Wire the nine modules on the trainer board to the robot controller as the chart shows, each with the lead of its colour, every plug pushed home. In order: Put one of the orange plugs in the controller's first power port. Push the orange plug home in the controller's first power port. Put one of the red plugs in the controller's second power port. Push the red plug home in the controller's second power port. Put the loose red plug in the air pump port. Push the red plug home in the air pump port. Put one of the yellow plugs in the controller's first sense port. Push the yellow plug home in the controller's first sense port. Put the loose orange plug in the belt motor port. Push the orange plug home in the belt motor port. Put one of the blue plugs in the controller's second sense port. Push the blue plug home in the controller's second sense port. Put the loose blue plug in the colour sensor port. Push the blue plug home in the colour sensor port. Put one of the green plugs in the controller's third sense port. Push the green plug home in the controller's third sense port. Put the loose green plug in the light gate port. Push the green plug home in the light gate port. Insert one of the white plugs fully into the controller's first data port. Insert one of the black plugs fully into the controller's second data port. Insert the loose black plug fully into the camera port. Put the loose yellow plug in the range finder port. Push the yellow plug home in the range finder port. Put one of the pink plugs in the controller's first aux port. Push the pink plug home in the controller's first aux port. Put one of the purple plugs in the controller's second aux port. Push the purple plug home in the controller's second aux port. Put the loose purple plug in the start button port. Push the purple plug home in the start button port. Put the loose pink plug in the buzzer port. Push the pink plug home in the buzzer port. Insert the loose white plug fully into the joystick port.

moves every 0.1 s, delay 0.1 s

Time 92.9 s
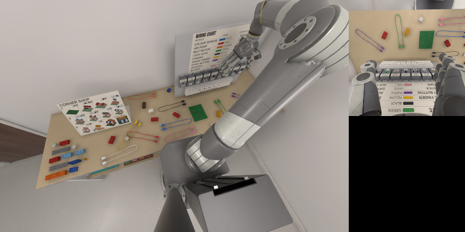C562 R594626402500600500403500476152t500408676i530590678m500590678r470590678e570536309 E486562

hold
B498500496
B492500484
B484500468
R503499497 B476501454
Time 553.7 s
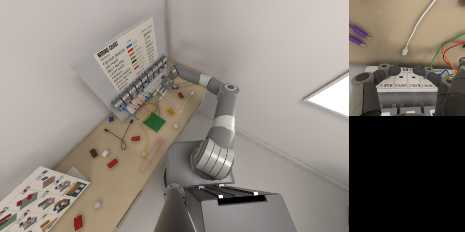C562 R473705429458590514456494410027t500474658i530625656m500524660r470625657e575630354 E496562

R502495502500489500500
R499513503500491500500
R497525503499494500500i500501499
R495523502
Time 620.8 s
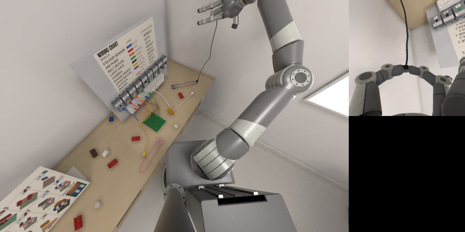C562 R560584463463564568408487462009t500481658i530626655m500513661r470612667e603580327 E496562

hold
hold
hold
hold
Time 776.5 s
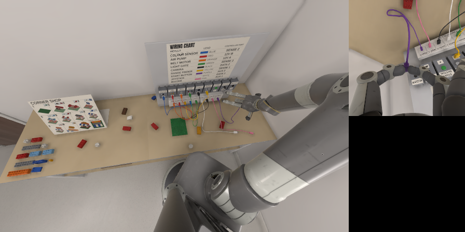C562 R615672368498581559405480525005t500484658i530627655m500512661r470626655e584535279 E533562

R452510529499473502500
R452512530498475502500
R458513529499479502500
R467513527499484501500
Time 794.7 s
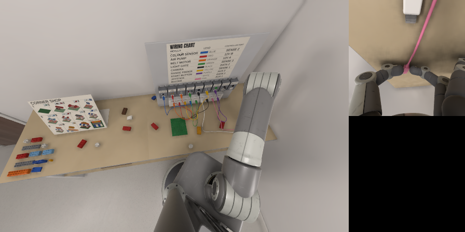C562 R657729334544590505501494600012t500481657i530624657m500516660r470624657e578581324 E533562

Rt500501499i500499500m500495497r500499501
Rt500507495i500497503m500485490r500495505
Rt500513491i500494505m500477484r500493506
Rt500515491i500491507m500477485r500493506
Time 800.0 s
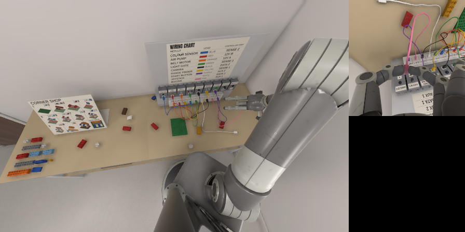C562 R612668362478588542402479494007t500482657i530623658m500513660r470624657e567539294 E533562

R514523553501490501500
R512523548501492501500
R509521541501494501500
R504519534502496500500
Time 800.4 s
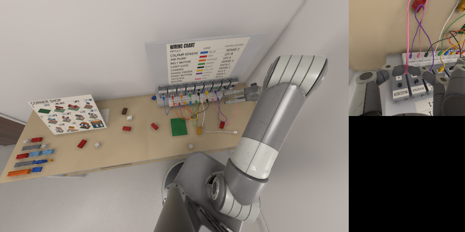C562 R617677384469588536406476477007t500482657i530623658m500513660r470624657e576557310 E533562

R500517528
R499514521
R498511516
R499508511
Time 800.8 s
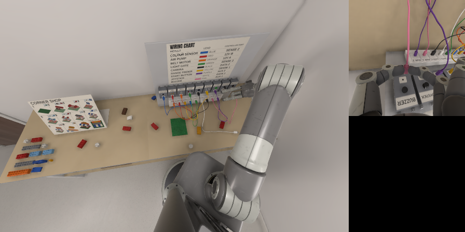C562 R618685396467588536407476473007t500482657i530623658m500513660r470624657e580569316 E533562

R499505508
hold
R500500501
hold
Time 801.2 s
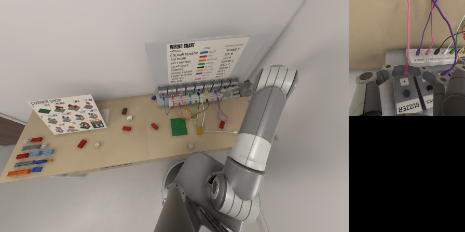C562 R617688400468587536407477473007t500482657i530623658m500513660r470624657e580572318 E533562

hold
R501495504
R500491507
R500492508
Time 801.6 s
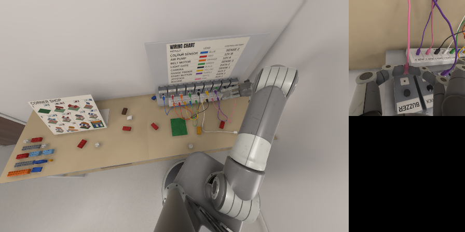C562 R617687401468587537406477473007t500482657i530623658m500513660r470624657e580572318 E533562

R499495507
R499497505
R499499503
hold
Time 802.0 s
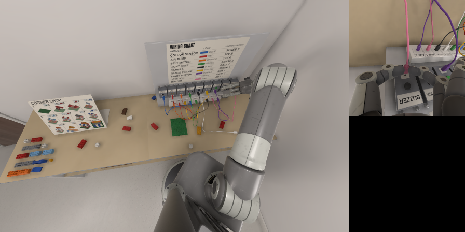C562 R617684404468587536406477473007t500482657i530623658m500513660r470624657e580572318 E533562

hold
hold
R500499501
hold
R500499502
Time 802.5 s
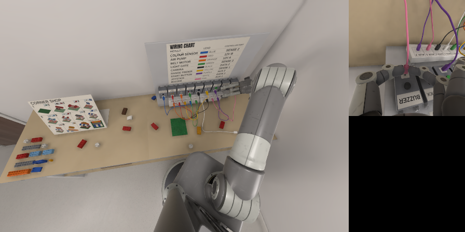C562 R617684404468587537406477473007t500482657i530623658m500513660r470624657e580573319 E533562

R500499502
R499500502
R498500501
R499500501
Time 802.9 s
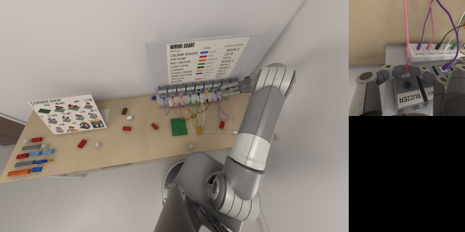C562 R617684405468587536406477473007t500482657i530623658m500513660r470624657e580573319 E533562

R500499501
R500500504
R499500506
R498501506
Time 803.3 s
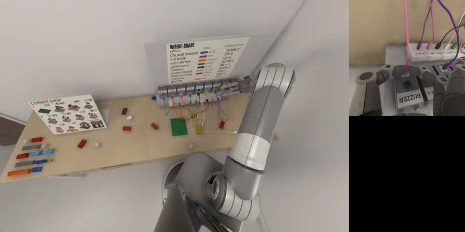C562 R617684406468587536406477473007t500482657i530623658m500513660r470624657e580574319 E533562

R497501506
R498501505
hold
hold
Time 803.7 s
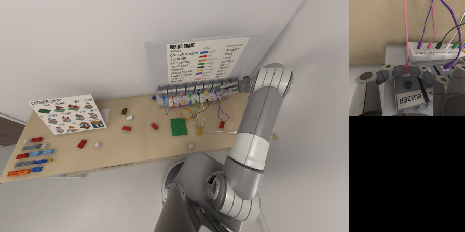C562 R616685407468587536406477473007t500482657i530624658m500513659r470624657e580575320 E533562

hold
R499499503t500504498i500502498m500494497r500501499
R499499501t500500501i500501500m500499500r500501500
Rt500498500m500501500
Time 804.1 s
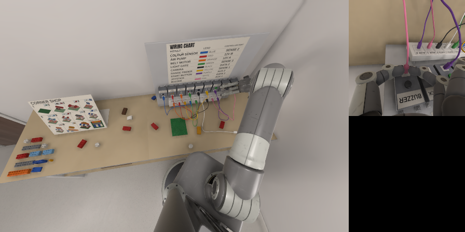C562 R616684407468587537406477473008t500482657i530623658m500513660r470624657e580574320 E533562

R500499500501500500500t500497500m500502500r500499501
R500499498505501500500t500496499i500499501m500503499
R501500495511503499500t500496500i500501500m500504500
R501501492516504499500t500499500m500504500
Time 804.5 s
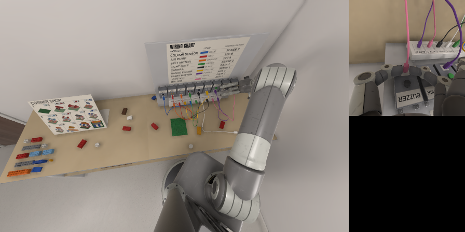C562 R616684406469585542406479473014t500479657i530623658m500516659r470624658e580573318 E533562

R500502491519504499500r500501499
R501503490520505498500m500502500e513486485
R500505490520504498500t500500501
R499506492518503498500i500502498
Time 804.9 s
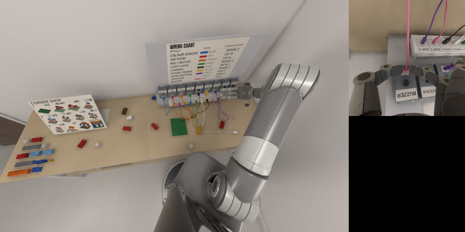C562 R616685403474570566404488475018t500478657i530623659m500519660r470625657e583565312 E533562

R501504495511502499500
hold
Ri500503497
hold
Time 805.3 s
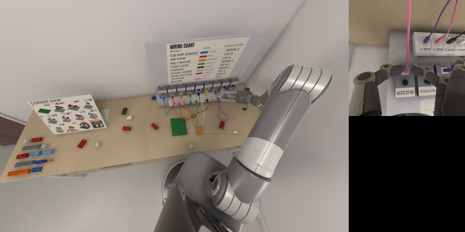C562 R617686402477561576403493476019t500478658i530622659m500520660r470625657e589565310 E533562

Rt500505500i500503497m500496500
hold
Rt500505500i500503497m500495500
Rt500501499i500502498m500497499r500499501
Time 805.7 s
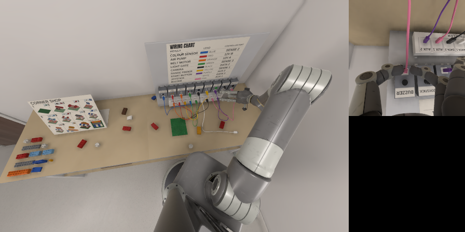C562 R617686402477561575403493476012t500482658i530622660m500516660r470625657e589565310 E533562

Rt500506497i500499500m500490495r500494505
Rt500500499i500503497m500498499r500500501
Rt500505498i500502498m500492497r500496503
R499499502t500499501i500507494m500504503r500503497
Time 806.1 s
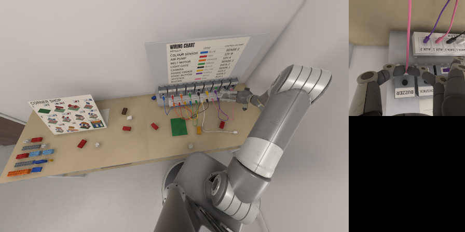C562 R617686402477561575403493476003t500484657i530618663m500510657r470622659e589565310 E533562

R499499505t500499502m500505504
R498500507i500505496m500506504
R498501507i500502498m500503501
R497500509i500501499m500500499
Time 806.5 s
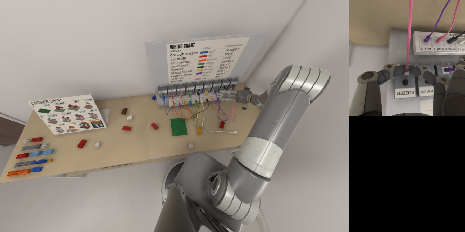C562 R617686403477561575403493476006t500485656i530624658m500515661r470624657e588565310 E533562

R496500511m500499499
R495500514t500497503
R494500515t500496504
R493500513t500495504
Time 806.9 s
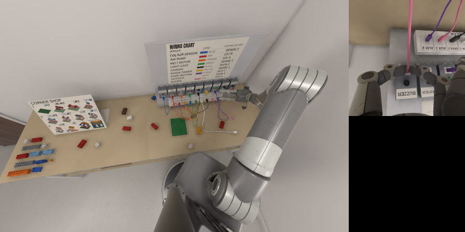C562 R617686406477561576403493476005t500486654i530624657m500515660r470624657e588566311 E533562

Rt500495506
R495499505
R496499501t500494507
Rt500494507
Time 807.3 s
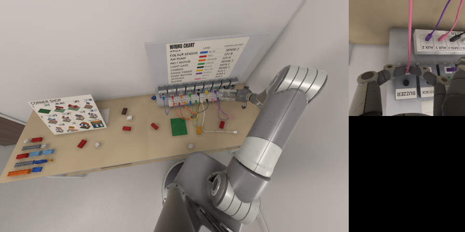C562 R616686405477561576403493477005t500486655i530624657m500514660r470624657e588566311 E533562

R497500503t500494507
R498501504
hold
R499502504t500492505m500502500
